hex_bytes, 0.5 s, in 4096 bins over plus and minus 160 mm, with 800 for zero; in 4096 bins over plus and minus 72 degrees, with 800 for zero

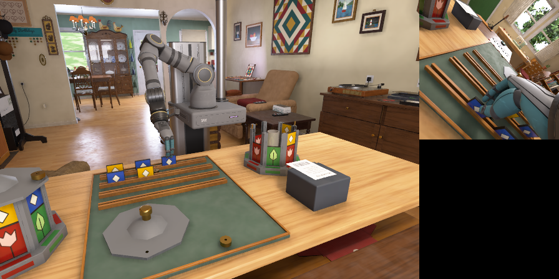R -149 321 810, 0 100 0, 37 0 -93, 7, tips 12 30 105, 18 50 106, 4 49 106. Base. Camera 381, -1 32 95, 100 2 0

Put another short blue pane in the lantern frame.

7F980483C800800800FEA81488F7D17FC7A07DE7FF7CE7E9800800800
